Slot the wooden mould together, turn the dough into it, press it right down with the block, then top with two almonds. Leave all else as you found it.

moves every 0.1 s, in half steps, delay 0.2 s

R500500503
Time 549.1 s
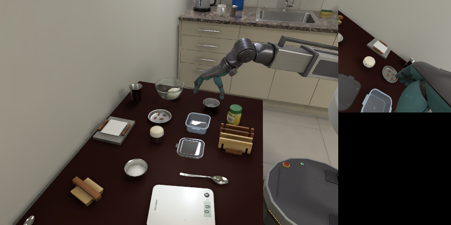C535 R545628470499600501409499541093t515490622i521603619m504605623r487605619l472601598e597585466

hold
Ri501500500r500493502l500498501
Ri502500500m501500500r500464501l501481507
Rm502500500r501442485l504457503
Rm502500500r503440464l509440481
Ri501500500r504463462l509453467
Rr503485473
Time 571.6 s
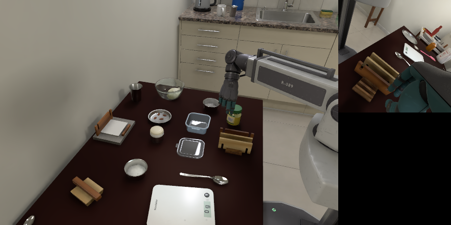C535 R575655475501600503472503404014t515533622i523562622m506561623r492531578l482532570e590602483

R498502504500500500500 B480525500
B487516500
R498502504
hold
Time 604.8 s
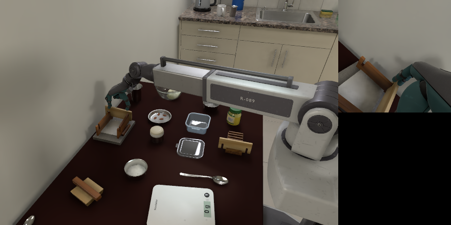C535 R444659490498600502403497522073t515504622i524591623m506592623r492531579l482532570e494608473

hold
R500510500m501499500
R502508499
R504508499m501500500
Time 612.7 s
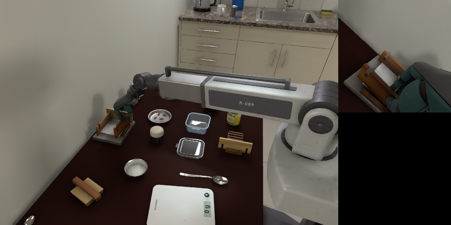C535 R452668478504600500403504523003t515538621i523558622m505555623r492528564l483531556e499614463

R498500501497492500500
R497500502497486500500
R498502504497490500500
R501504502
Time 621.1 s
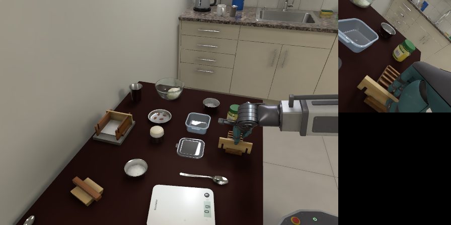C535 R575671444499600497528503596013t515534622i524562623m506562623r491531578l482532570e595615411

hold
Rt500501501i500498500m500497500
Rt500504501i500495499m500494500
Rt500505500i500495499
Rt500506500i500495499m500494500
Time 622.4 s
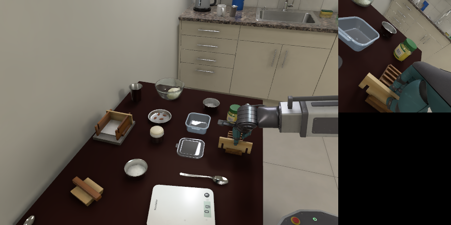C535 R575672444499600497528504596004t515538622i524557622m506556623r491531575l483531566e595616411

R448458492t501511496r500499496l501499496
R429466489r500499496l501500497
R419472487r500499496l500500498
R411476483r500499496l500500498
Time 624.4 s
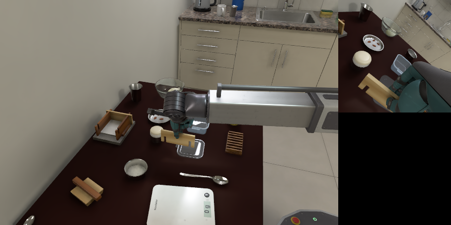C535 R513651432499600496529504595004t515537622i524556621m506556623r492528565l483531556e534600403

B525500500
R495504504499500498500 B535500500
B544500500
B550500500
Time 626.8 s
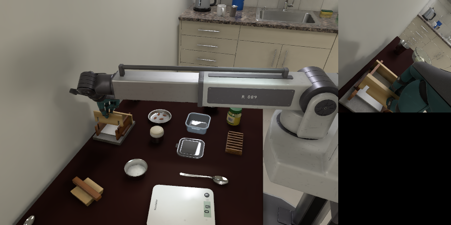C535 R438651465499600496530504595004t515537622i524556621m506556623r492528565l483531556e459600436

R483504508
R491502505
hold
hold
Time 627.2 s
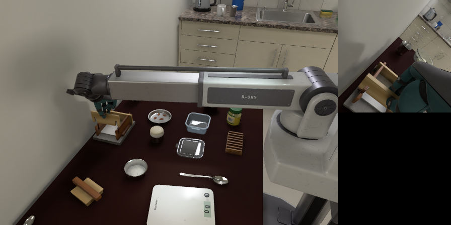C535 R434652466499600496530504595004t515537622i524556621m506556623r492528565l483531556e455601437

hold
R500504500503500500500
R502510499506500501500
R505512496506500501500
R505510496506500501500
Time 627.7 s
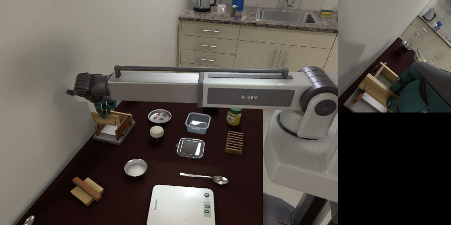C535 R434653466499600497530503595004t515537622i524556621m506556623r492528565l483531556e455601437

R502506499
R500504500503500500500
hold
hold
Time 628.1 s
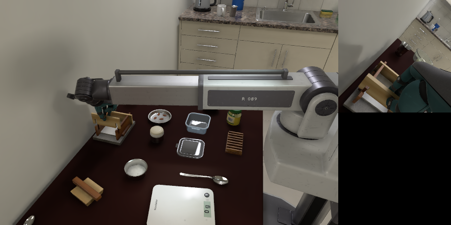C535 R434655465498600501530500596004t515537622i524556621m506556623r492528565l483531556e456604434

hold
R502502503
R502506503
R501510502
R500512503
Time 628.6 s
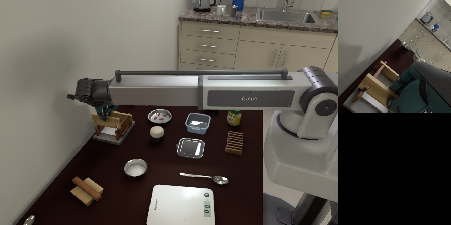C535 R435655465498600501530499596004t515537622i524556621m506556623r492528565l483531556e456605434

R500512503
R500508503
hold
hold
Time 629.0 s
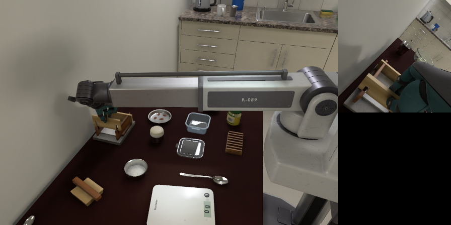C535 R435658465498600501530499596004t515537622i524556621m506556623r492528565l483531556e456607434

hold
R499502498503498500500
R500504497506496501500
R499510498506498501500
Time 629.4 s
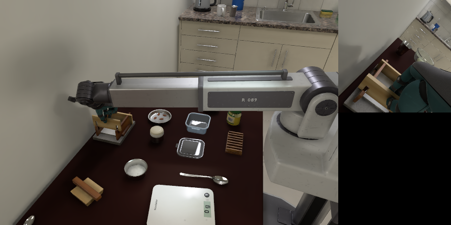C535 R435658465498600501530499596004t515537622i524556621m506556623r492528565l483531556e456607434

R500518500
R500524503
R500522503
R501516502
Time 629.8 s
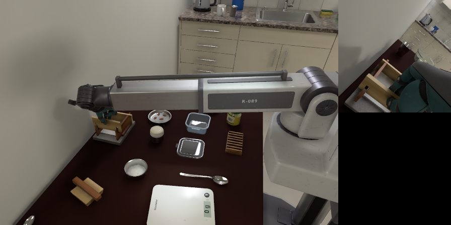C535 R435660465498600505528496596004t515537622i524556621m506556623r492528565l483531556e456609432

R500510500
R500492503
R500478503
R501480502
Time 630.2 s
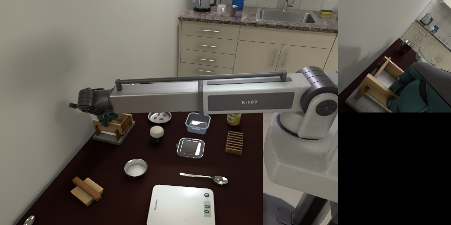C535 R435663465498600505528496596004t515537622i524556621m506556623r492528565l483531556e456612432

hold
hold
hold
R501504502
R501510502t501510497
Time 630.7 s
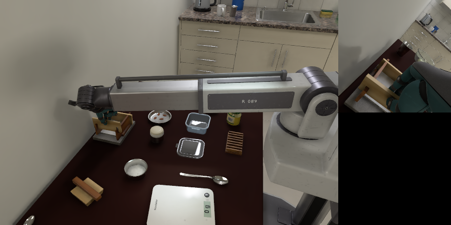C535 R435660465498600505528496596004t515537622i524556622m506556623r492528565l483531556e456610432

R501512502500500503500
R500512503501500504500
R500512503
R501512502500500503500
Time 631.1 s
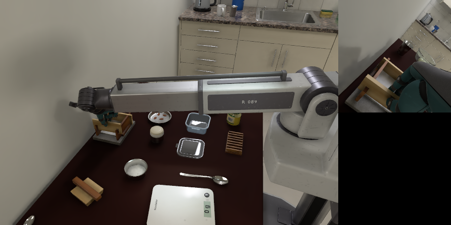C535 R435662465497600505528497596004t515537622i523556621m506556623r492528565l483531556e457611432

hold
hold
hold
R498504504494502499500
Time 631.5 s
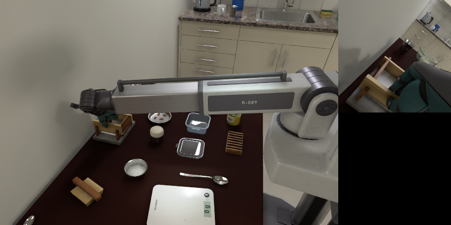C535 R435664465495600505528497596004t514537622i523556621m506556623r492528565l483531556e458613432

R498506507490502500500
R498508504490502500500
R500508503
R501508502
R500508503
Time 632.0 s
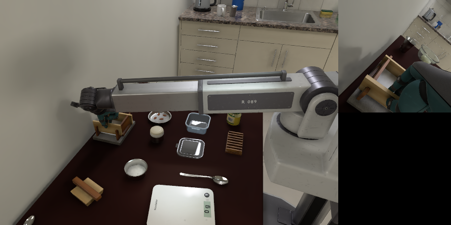C535 R434665465495600500529501596004t515537622i523556621m506556623r492528565l483531556e457613435

R500506503
Rt501511496i500497499
hold
hold
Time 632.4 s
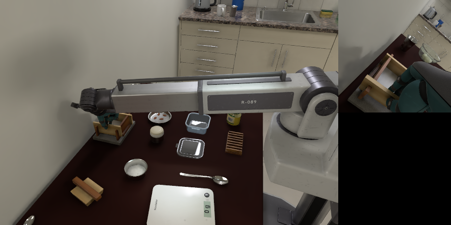C535 R434666465495600499530502595004t515537622i523556621m506556623r492528565l483531556e457614435

R501504502501500502500
R501510502
R500514500501500502500
R500514500501500502500
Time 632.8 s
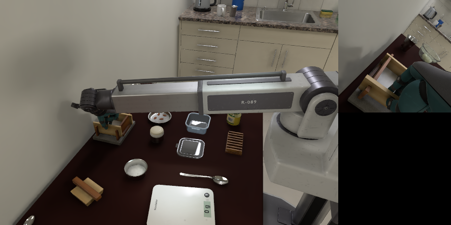C535 R435667465495600500530502595004t515537622i524556621m506556623r492528565l483531556e457614435

R501512502501500502500
R501510502500500503500
hold
hold
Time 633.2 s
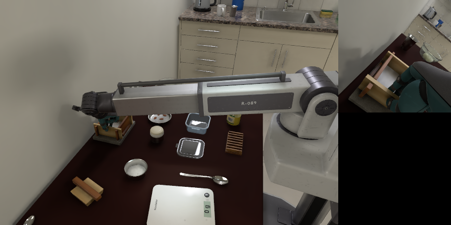C535 R435670465494600501530501596004t515537622i524556621m506556623r492528565l483531556e458617434

R500504503t501508497i499498499m499496498
Rt500503499i500499500m500499500r500500499
Rt500499500i500501500m500501500r500500501l500500501
Rr499500500l500500499
Ri500501500m500501500r500500499l500500499
Rt500499500i500501500m500501500r500500499l501500500
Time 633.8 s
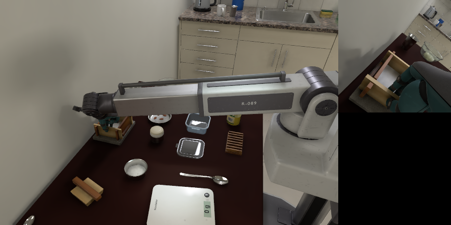C535 R435670465493600501530502596006t515536622i524556622m506556623r492528565l483531557e458617434

Rt500497500i500503501m500503500l500500501
Rt500493500i500507502m500507500r500500503l500499504
Rt501492500i500509501m500509500l500500508
Rt501496500r500502508l500500506
Rl500501509
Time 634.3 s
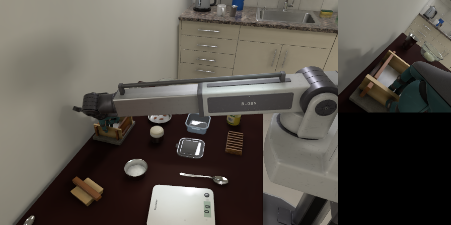C535 R435671465493600501530502596013t514532622i524560622m506561623r492528566l483531557e458618434

Rr500501505
Rr500501503l499501504
Rr499501503l500501502
R501496502l500501502
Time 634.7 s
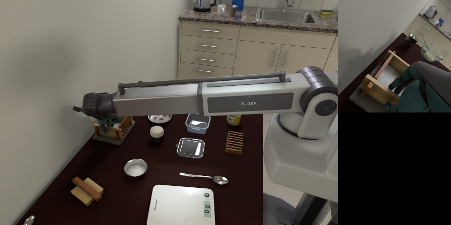C535 R435671465493600501530502596024t515528622i524567623m506567623r492530575l483531567e458618434

R501478502l500501502
R501458504l500501502
R507444515
R518442529497500500500
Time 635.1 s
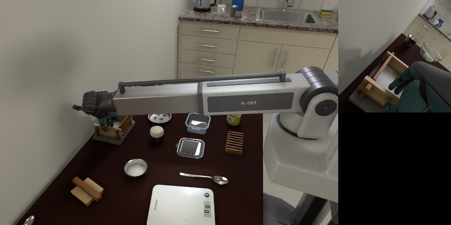C535 R435668465493600501530502595024t515528622i524567623m506567623r491531578l482532569e459616434

R531450550493498501500
R541466567488498501500
R548478579488498501500
R553486585488496501500
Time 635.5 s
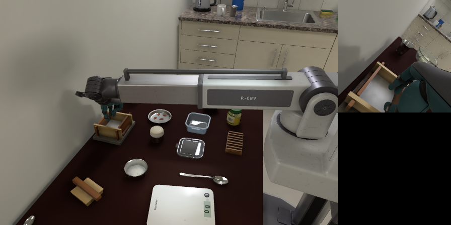C535 R439657472493600497529505596024t515528622i524567623m506567623r491531578l482533570e462606440

R557494590487496503500
R559498596487496503500
R560500598486496501500
R560502598486496501500
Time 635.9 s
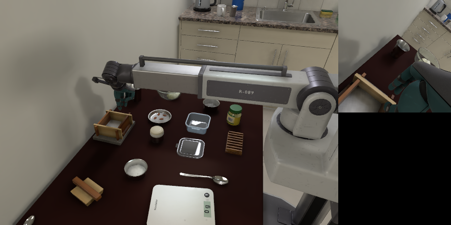C535 R451654489491599488526514595024t515528622i524567623m506567623r491531578l482533570e474601458

R560504598486496501500
R560504598487496503500
R560504598487496503500
R561504595486498501500
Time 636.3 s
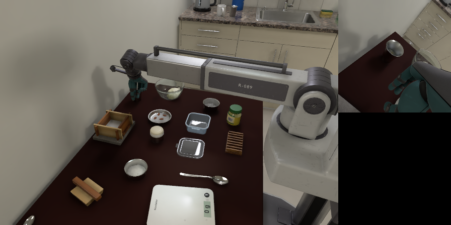C535 R462655507491597478524524594024t515528622i524567623m506567623r491531578l482533570e486600480

R561504595487498500500
R559504596487496500500
R560504598487496503500
R559504596487496503500
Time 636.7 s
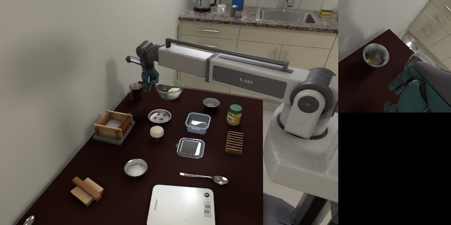C535 R477656529491594467521535591024t515528622i524567623m506567623r491531578l482533570e498599502

R559504596486496501500
R559504596486496501500
R559504596487496503500
R561506595487496503500
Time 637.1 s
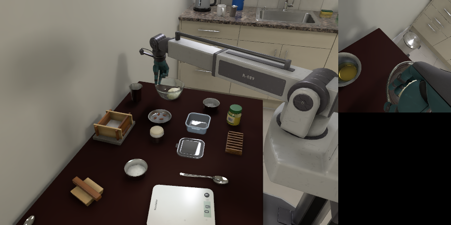C535 R488656547490590458518543588024t515528622i524567623m506567623r491531578l482533570e509599525

R561506595487496500500
R557504590487496500500
R545502574490498500500
R532502554493498501500
